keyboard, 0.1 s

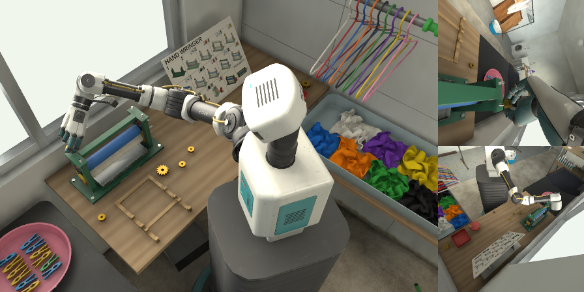R -508 1040 828, -52 82 -25, 21 -17 -96, 16, tips 13 33 123, 23 64 125, 6 64 124, -10 43 56, -22 42 50. Base. Camera 1255, 0 78 62, 100 0 0

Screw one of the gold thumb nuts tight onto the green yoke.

> a1 r3 x15
